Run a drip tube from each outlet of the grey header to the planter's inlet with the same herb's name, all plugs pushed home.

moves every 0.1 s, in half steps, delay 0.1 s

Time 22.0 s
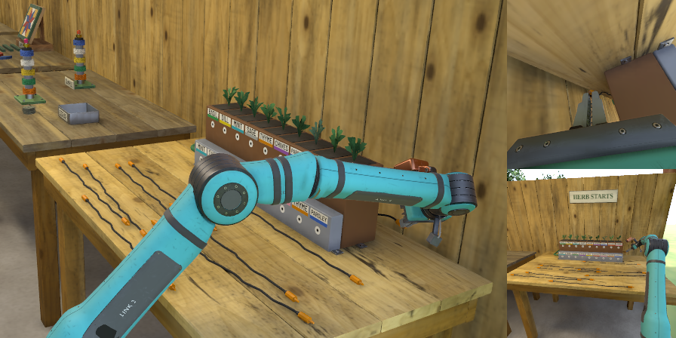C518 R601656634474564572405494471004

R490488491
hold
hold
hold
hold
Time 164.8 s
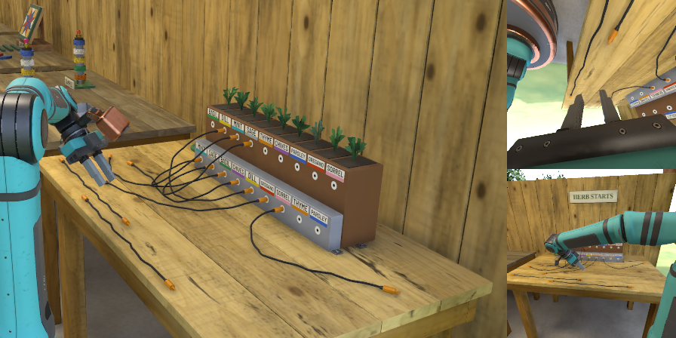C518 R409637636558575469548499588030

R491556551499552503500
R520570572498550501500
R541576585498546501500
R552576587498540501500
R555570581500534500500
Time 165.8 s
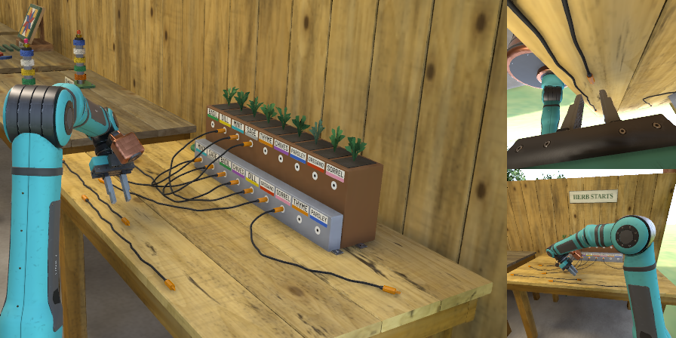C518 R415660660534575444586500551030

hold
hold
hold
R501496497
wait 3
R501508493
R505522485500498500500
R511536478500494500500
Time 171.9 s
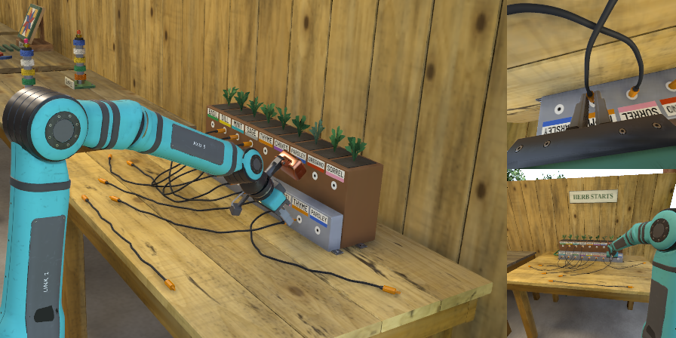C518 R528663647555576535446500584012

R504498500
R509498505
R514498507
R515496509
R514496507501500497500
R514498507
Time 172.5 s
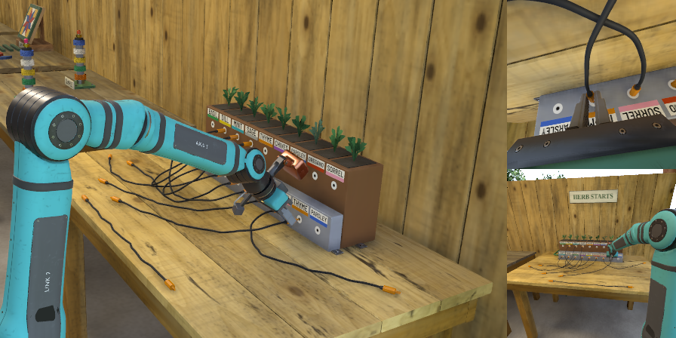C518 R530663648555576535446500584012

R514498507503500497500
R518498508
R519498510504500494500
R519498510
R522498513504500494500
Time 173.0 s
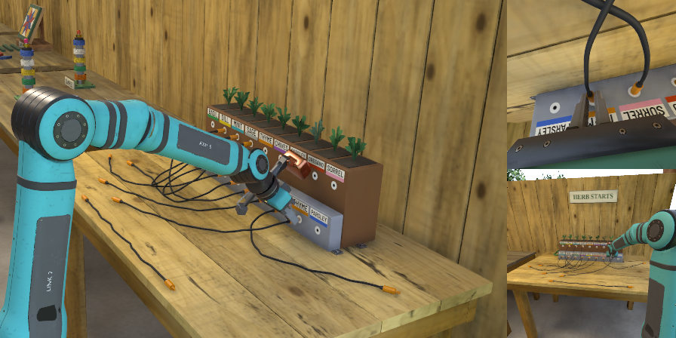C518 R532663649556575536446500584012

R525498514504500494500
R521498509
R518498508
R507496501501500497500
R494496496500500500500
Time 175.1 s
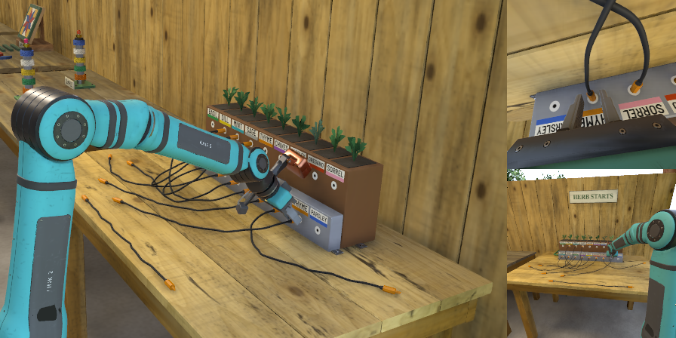C518 R531662649556575536446500584030

R463472468498516501500
R451484453498528501500
R437492441500538500500
R426498431500546500500
R420498425500550500500
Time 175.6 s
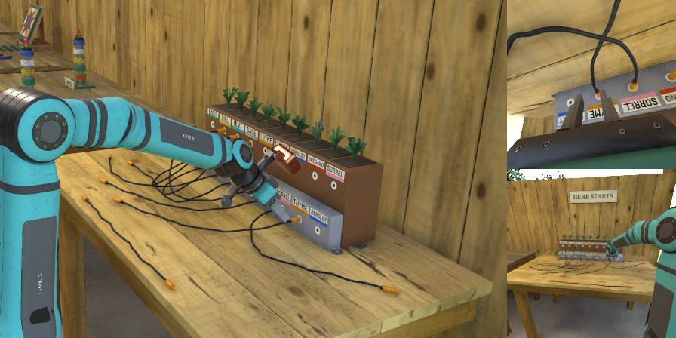C518 R522658641560575526460500592030

R419500423500550500500
R418500421500552500500
R417500419500552500500
R417500419500552500500
R416500420498552501500
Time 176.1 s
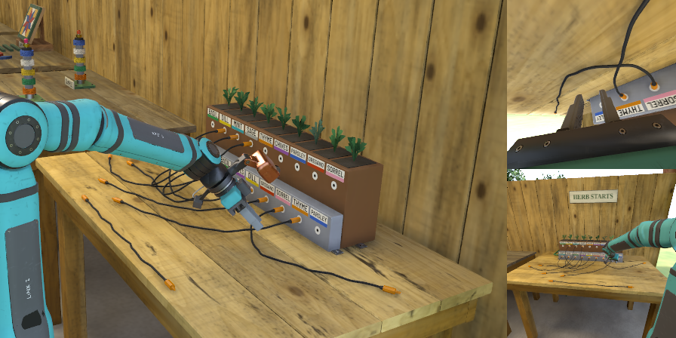C518 R507658626566575505494499600030

R416500422499552503500
R416502422499552503500
R416502422499552503500
R416502422498552501500
R416502420498552501500
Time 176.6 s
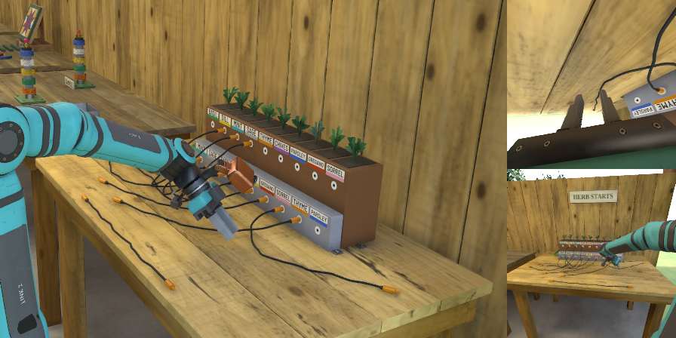C518 R492659612564575484526499597030

R416500422498552501500
R416500420499552503500
R416502422499552503500
R416502422499554503500
R414502421499554503500
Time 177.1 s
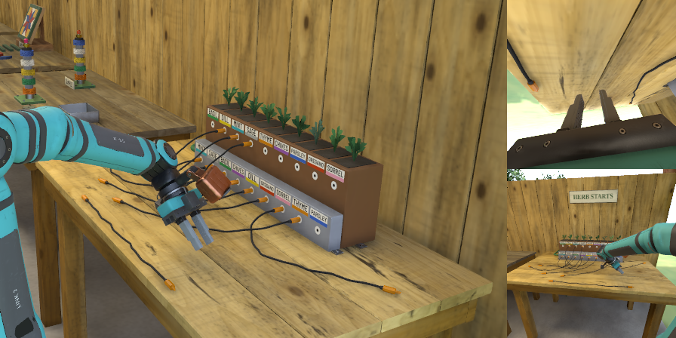C518 R474659595553575461561499580030

R415502422499552503500
R418502425499550503500
R428500434501544502500
R444500447499536503500
R460500465499524503500
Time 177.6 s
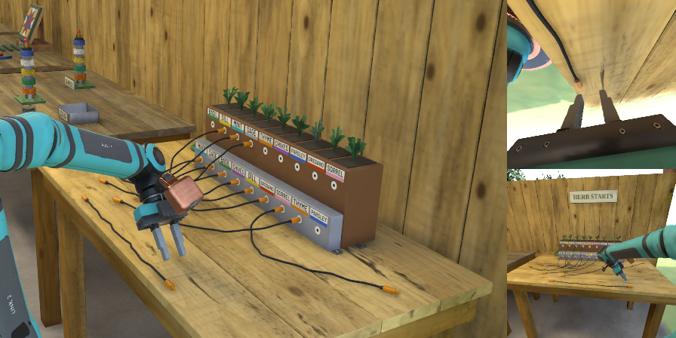C518 R459660580537575446584499555030

R476500479499514503500
hold
hold
hold
hold
hold
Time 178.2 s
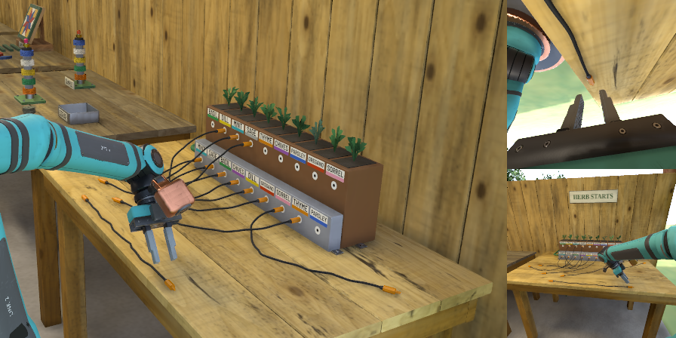C518 R455660576531575442588500548030

hold
hold
hold
R500500500
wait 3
R502508495500498500500
R506522489500494500500
R510536481500490500500
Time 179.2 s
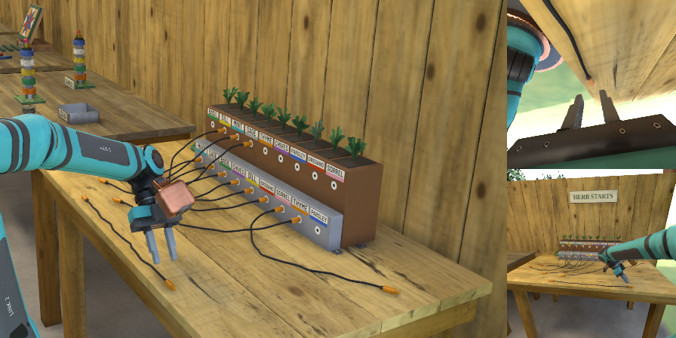C518 R456661576532575442588500548030

R511546478500488500500
R510544481
R507540486
R504532490
R501526493
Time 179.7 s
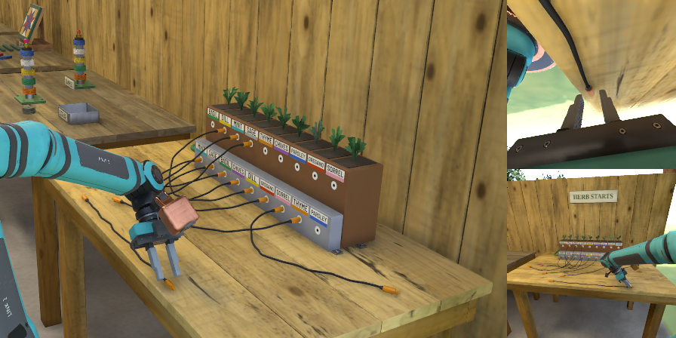C518 R458669573535575444585500553030

R500516496
hold
hold
hold
R499500498502500499470
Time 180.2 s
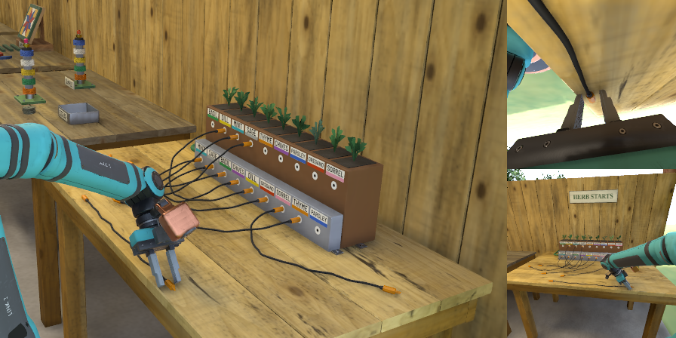C518 R458672572535575444585500553030

hold
hold
hold
R500492500
R503476501500498500500
R512452508500492500500
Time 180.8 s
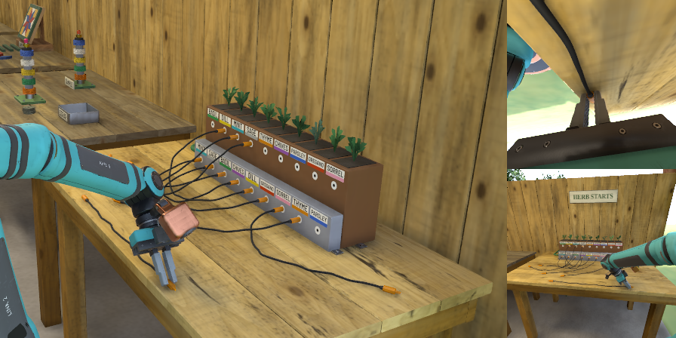C518 R458672572535576445585500553011

R526428517500482500500
R543410530500470500500
R554396538499462498500
R559388545499458498500
R563384548499456498500
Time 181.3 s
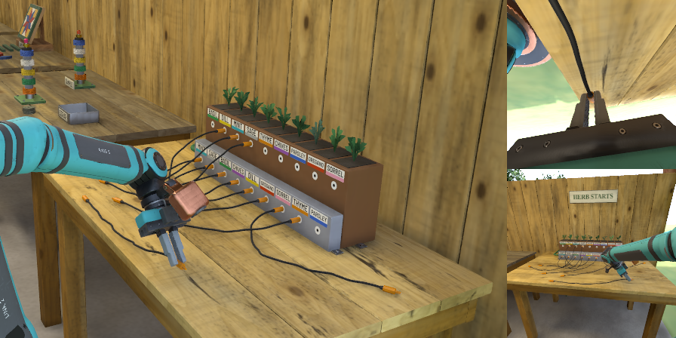C518 R464659577541576450577500564011

R565384549499456498500
R567384548499454498500
R570390549501454497500
R572400550501452497500
R574418554501450497500
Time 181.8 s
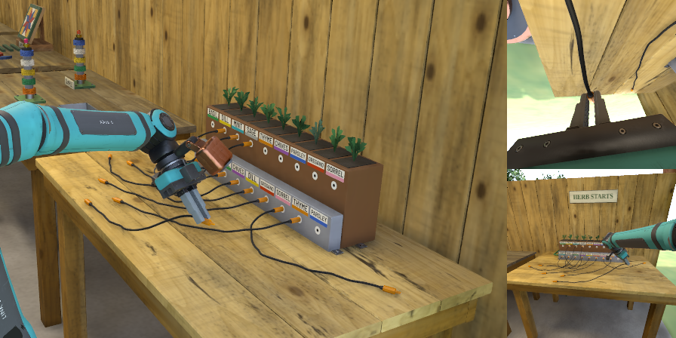C518 R477636587555576464554501584011

R577440557501450497500
R580464558502450499500
R582488559502450499500
R584514559502450499500
R587538560501450497500
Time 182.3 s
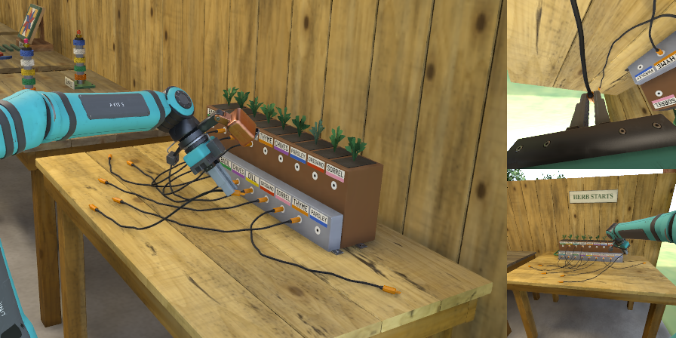C518 R492625598563576485523500597011

R585562560501450497500
R585580560502452499500
R582592559502454499500
R584596557502454499500
R581598556502454499500
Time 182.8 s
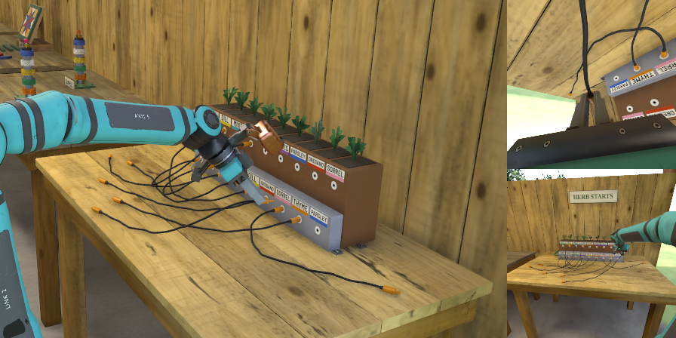C518 R510636611565576507490500599011

R580596554502454499500
R572588549502458499500
R562572540502464499500
R553558535500470500500
R553548535500474500500
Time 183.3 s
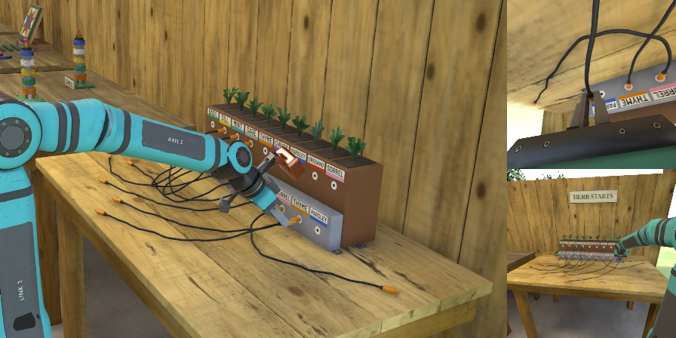C518 R525654621561575526461500592011

R555540534500480500500
R552530533500484500500
R543518526502488499500
R534506521
R522502513
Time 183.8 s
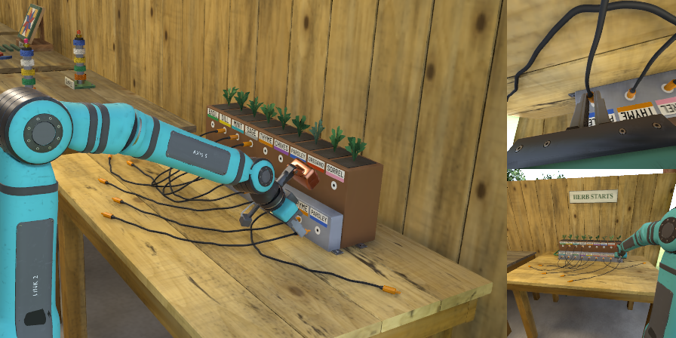C518 R536662628556575534448501585011

R512500508
R503498503500500500500
R500496500
hold
hold
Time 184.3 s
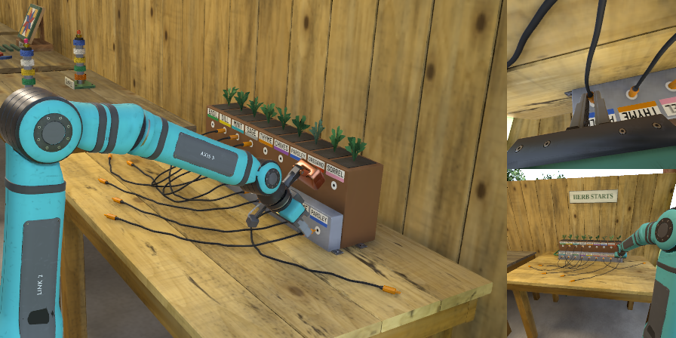C518 R539663630556575535446500584011

hold
R503498501
R508500503
R511500506
R514500507
R514498507
R514498507
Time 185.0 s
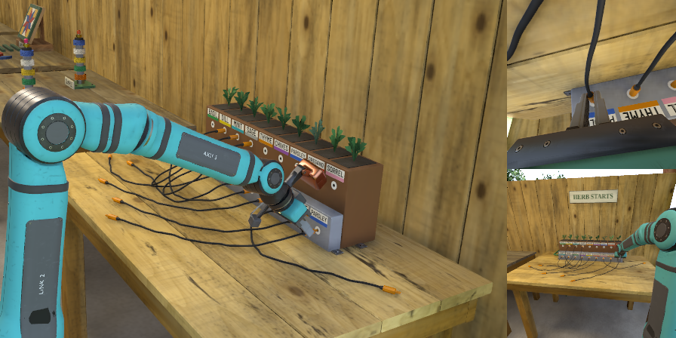C518 R540663631556575535446500584011

R515498509501500497500
R517498510503500497500
R517498510
R522498513504500494500
R525500514
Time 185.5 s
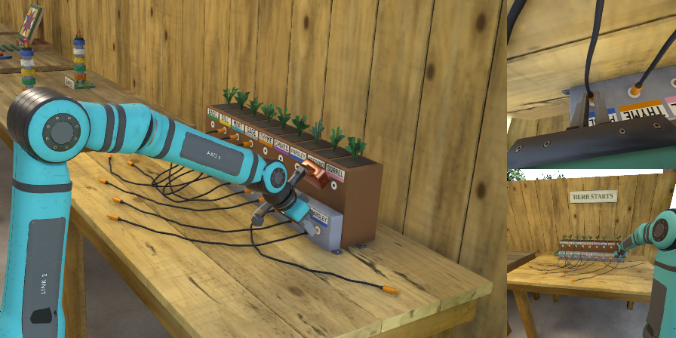C518 R542663632555576535447500585011

R526500515505500491500
R522500513
R520500511504500494500
R509498505501500497500
R497496499500500500500
R494496496
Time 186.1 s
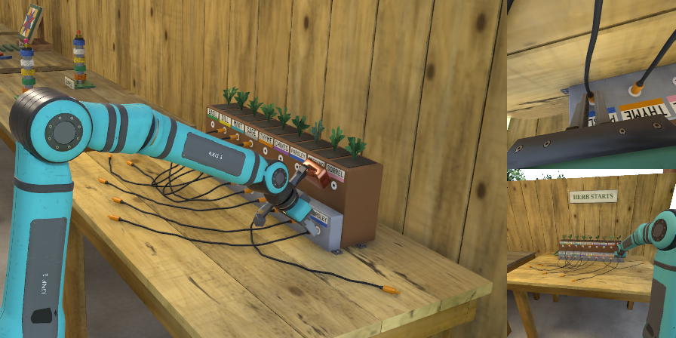C518 R543663633556575535447500585012

hold
hold
hold
R497496497498500501518
hold
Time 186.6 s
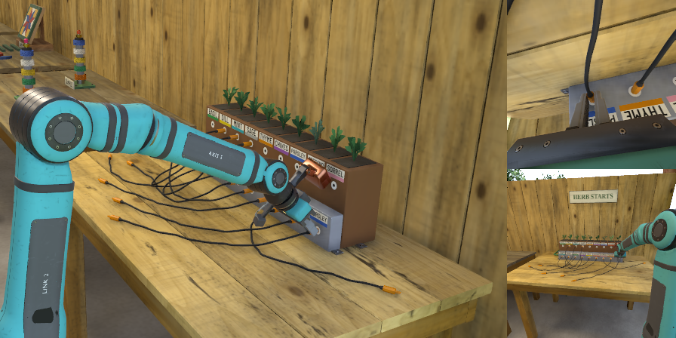C518 R543663633556575535447500585012

hold
hold
R497496499
R490484496
R480470493
R471464492502494499500
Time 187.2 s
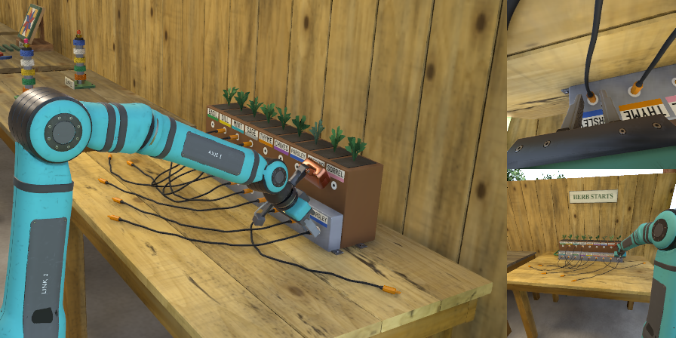C518 R542663633556576535447501585030

R461468494502488499500
R443482504500476500500
R425490511500464500500
R406496519500456500500
R398498520500450500500
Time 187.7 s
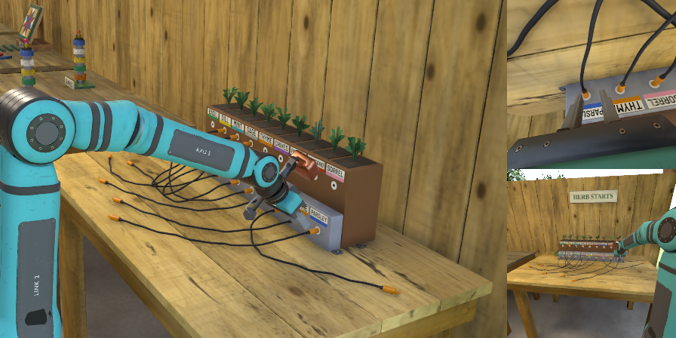C518 R534658633552575540438501579030

R392498522501448502500
R391500523501448502500
R391498523501448502500
R389500524500446500500
R389498524500446500500
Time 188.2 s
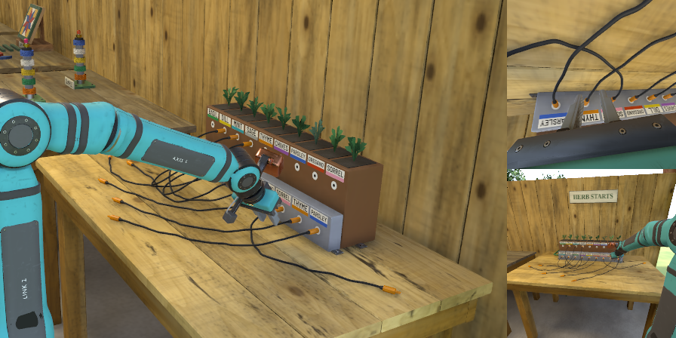C518 R513658637535576555415501553030

R389500524501446502500
R391500523501448502500
R391500523501446502500
R389500524501446502500
R391500523501446502500
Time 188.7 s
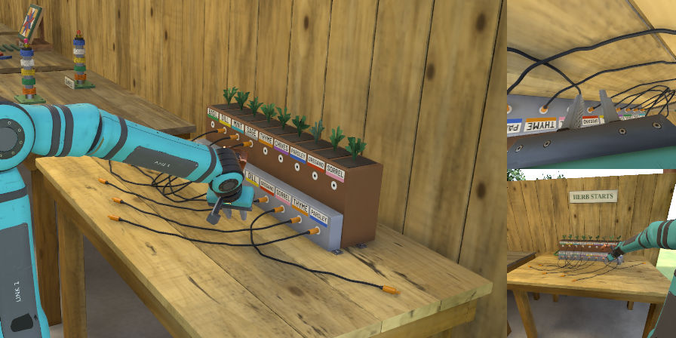C518 R491658641514576564402501519030

R389500524501446502500
R389500524501446502500
R389500524501446502500
R391500523499448503500
R390500521498448501500
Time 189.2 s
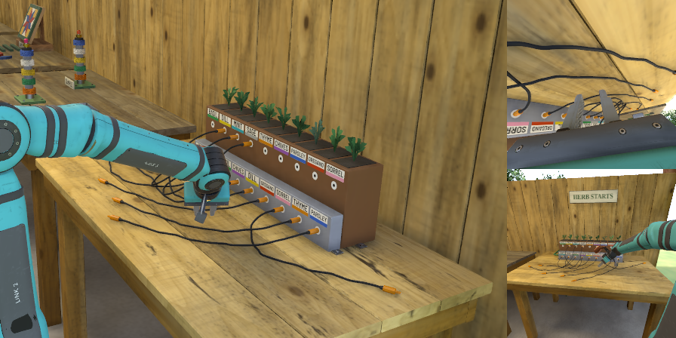C518 R470659646489575565401501483030

R390500521498448501500
R388500522501446502500
R391500523501446502500
R391500523501446502500
R391500523500446500500
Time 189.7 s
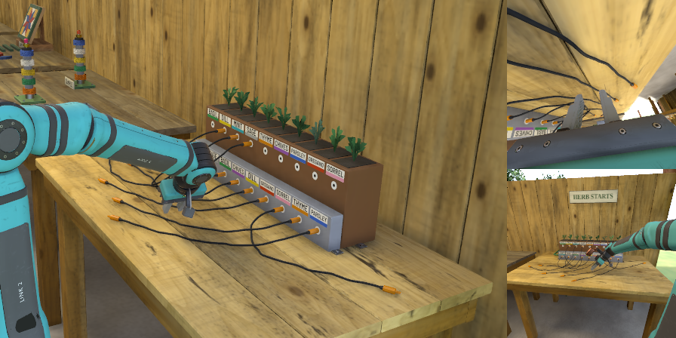C518 R448659651467576557414501449030

R391500523498446501500
R391500523499448503500
R394500521499450503500
R401500521499452503500
R420500515500462500500
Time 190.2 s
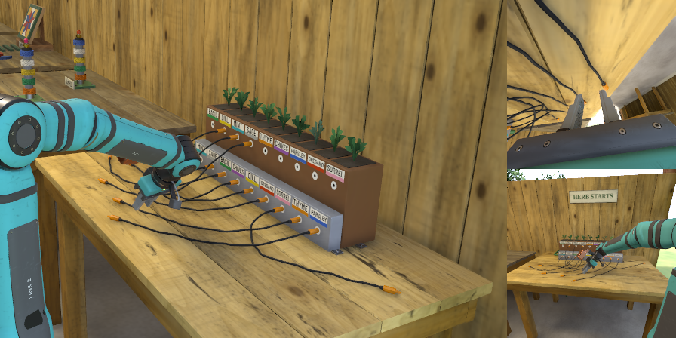C518 R426660655450576541437501422030

R442500511500472500500
R465498504500484500500
hold
hold
R499498498501498502500
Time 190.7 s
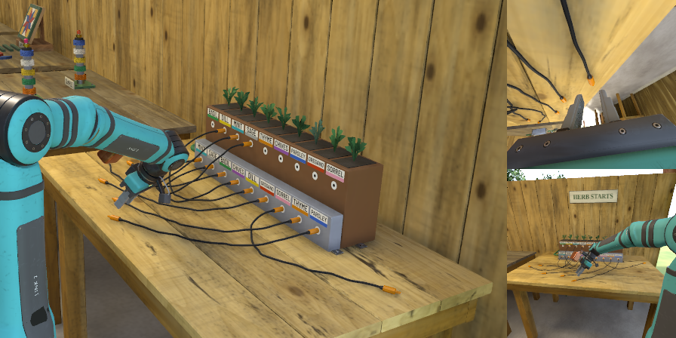C518 R415660658443576531453501412030

R499498498
hold
hold
R494508500
R486520503
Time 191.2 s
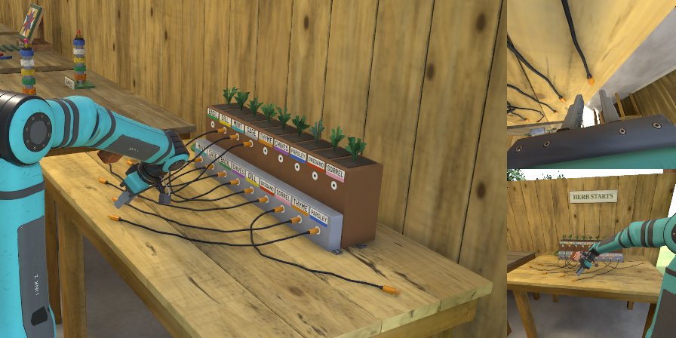C518 R415660658442575531454500411030

R479536506
R474546506
R478544505
R482538503
R488530503
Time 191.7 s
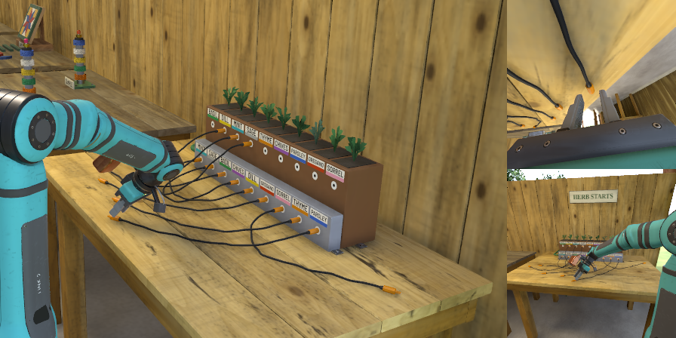C518 R411668659442575531454500411030

R492526501
R496518500
hold
hold
R499500498500500500471
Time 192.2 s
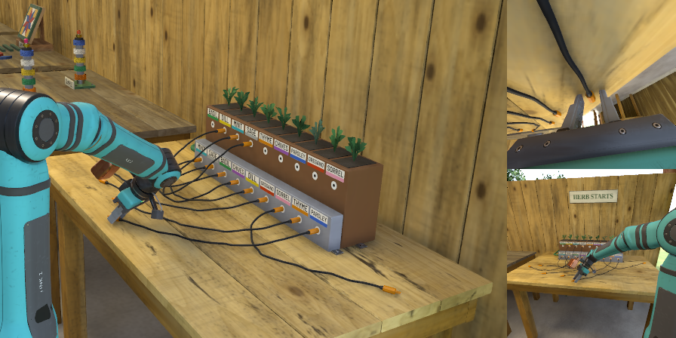C518 R410672660442575531454500411029

hold
hold
hold
R500498500
R504486498
R508474499499502498500
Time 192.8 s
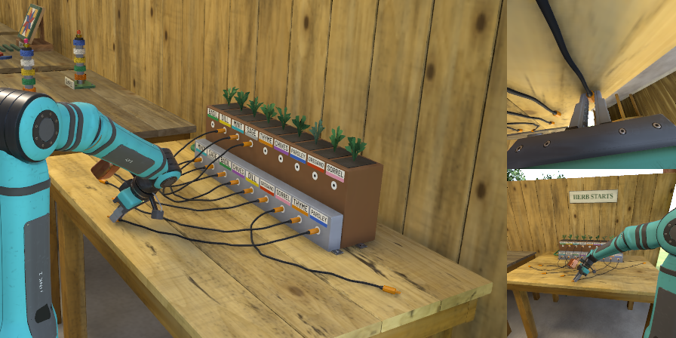C518 R410672660442575531454500411012

R517462500500510500500
R530456499500518500500
R548452502500530500500
R566446503502540499500
R579442503502548499500
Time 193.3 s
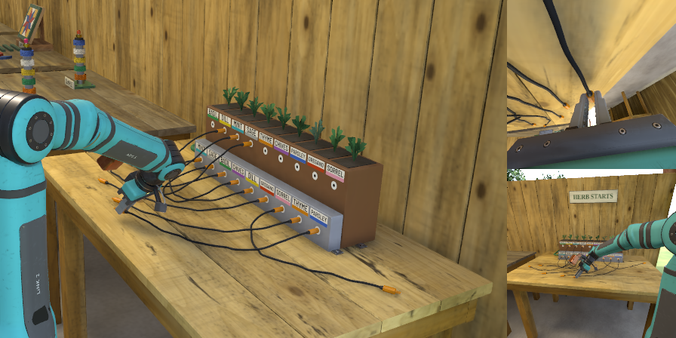C518 R415665660445575536445500417012

R586440504502550499500
R588438503500552500500
R588438505499552498500
R588438503499552498500
R588438503501552497500
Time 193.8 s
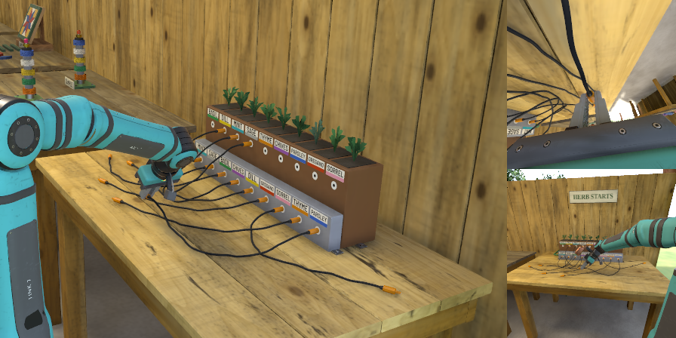C518 R431654662459575551422499438012

R590438502502552499500
R590440504502552499500
R590444504502550499500
R592448504501550497500
R591454502499550498500
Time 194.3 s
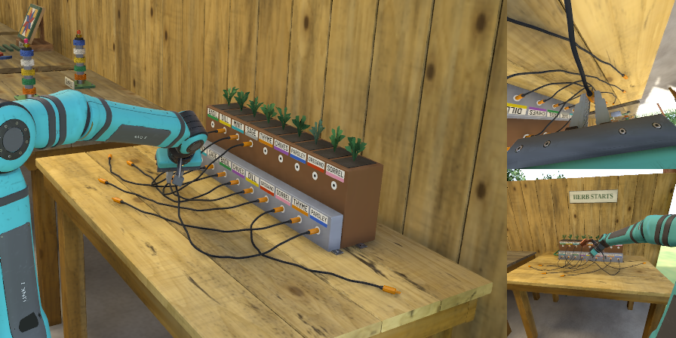C518 R451642663481575563404499472012

R595456500499552498500
R595462500500552500500
R598466501502552499500
R600472501501552497500
R601476500501552497500
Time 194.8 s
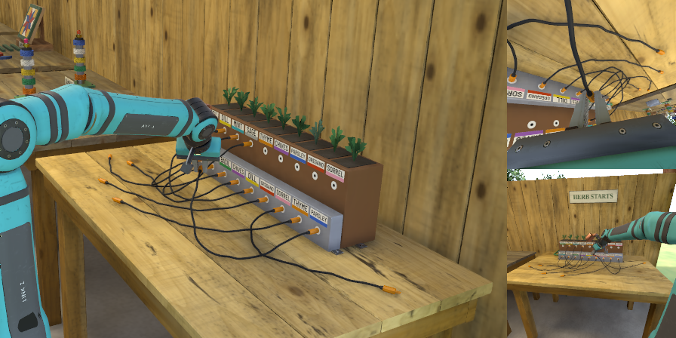C518 R470634664504575566400499507012

R602480497499552498500
R604482496499552498500
R604486496499552498500
R606488496501552497500
R604490496501550497500
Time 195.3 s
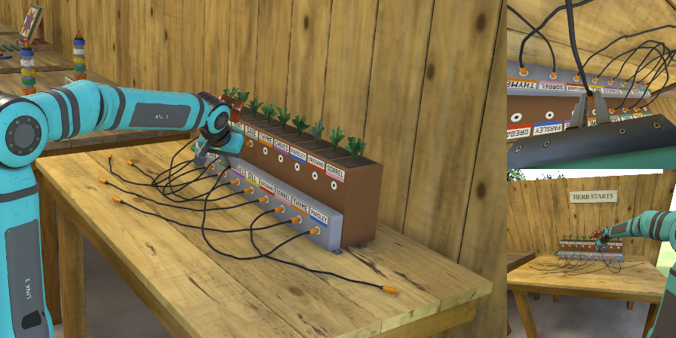C518 R490631664527576560409500541012

R602488497501550497500
R594492498499550498500
R582494499500548500500
R567496501500540500500
R555500502499532498500
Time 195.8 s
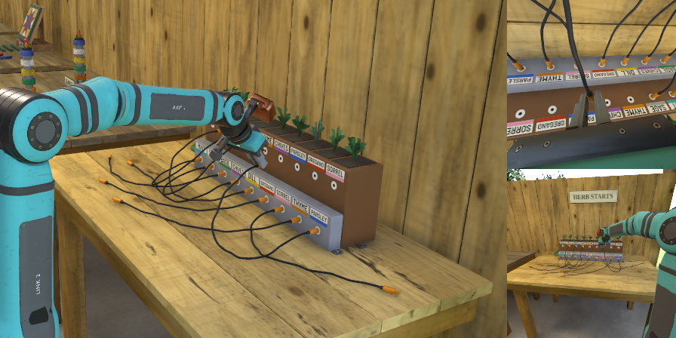C518 R510630664545575548428499570012

R556506510499528498500
R559516517499528498500
R556518520500526500500
R547516520500520500500
R535508516500512500500
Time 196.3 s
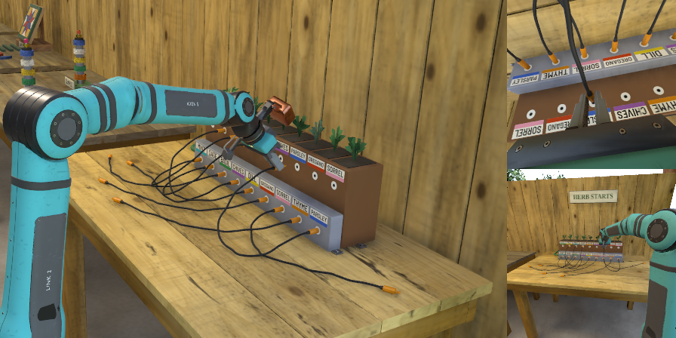C518 R521632667554576537443500582012

R528502515
R519500510
hold
hold
hold
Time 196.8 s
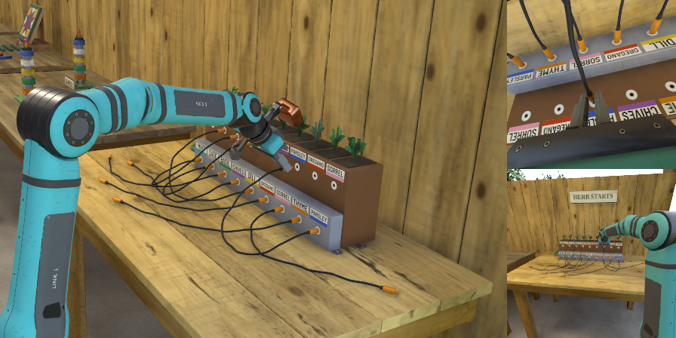C518 R526634670555576535446500584012

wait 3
R498494496
hold
hold
R504496498
R508498503
R513498505
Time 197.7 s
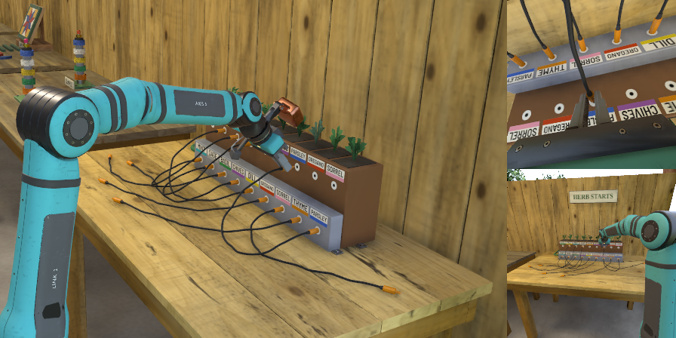C518 R526633669555575535446500584012

R514498507
R516498507501502497500
R515498505
R515498505
R516496507503500497500
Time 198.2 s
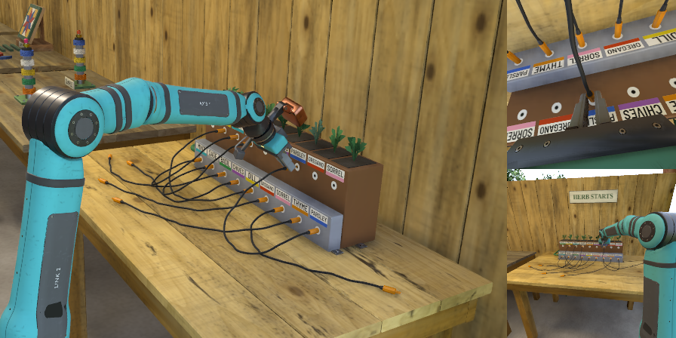C518 R529633671556575535447500585012

R521498509
R522498511504500494500
R523498510504500494500
R526498511503500492500
hold
